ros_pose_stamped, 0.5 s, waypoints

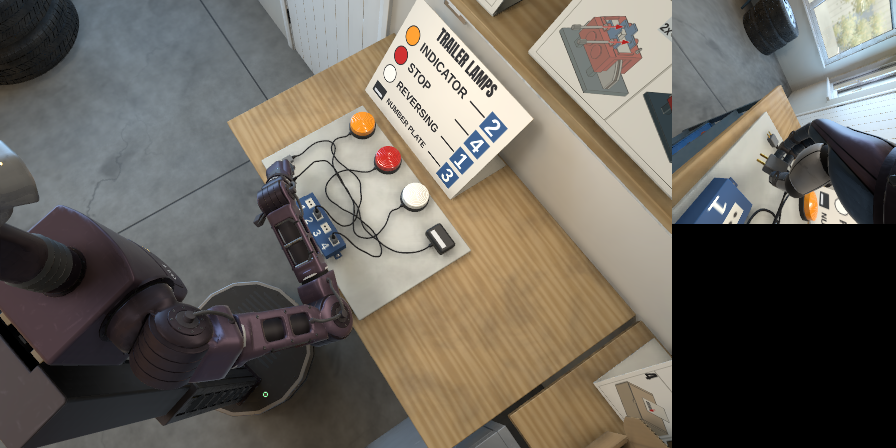R 445 28 105, 37 -12 -92, 31 95 0, 14, tips 13 27 104, 20 54 105, 5 54 105, -9 35 47, -18 34 43. Base. Camera 212 -374 1056, 22 24 -94, 65 -76 -4
pose: {position: {x: 0.4453, y: 0.0276, z: 0.1047}, orientation: {x: 0.156, y: 0.967, z: -0.031, w: 0.199}}
gripper: {position: 0.0142}
thumb: {thumb_x: 0.0125, thumb_y: 0.0271, thumb_z: 0.1041}
index: {index_x: 0.0198, index_y: 0.0539, index_z: 0.1050}
middle: {middle_x: 0.0046, middle_y: 0.0540, middle_z: 0.1049}
ring: {ring_x: -0.0087, ring_y: 0.0350, ring_z: 0.0474}
little: {little_x: -0.0179, little_y: 0.0343, little_z: 0.0432}
base: {forward: 0.0000, left: 0.0000, turn_left: 0.000}

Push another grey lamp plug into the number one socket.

pose: {position: {x: 0.4276, y: -0.0014, z: 0.1182}, orientation: {x: 0.140, y: 0.875, z: -0.073, w: 0.458}}
gripper: {position: 0.0000}
thumb: {thumb_x: 0.0157, thumb_y: 0.0548, thumb_z: 0.0911}
index: {index_x: 0.0179, index_y: 0.0399, index_z: 0.1002}
middle: {middle_x: 0.0043, middle_y: 0.0402, middle_z: 0.0989}
ring: {ring_x: -0.0089, ring_y: 0.0352, ring_z: 0.0471}
little: {little_x: -0.0175, little_y: 0.0343, little_z: 0.0432}
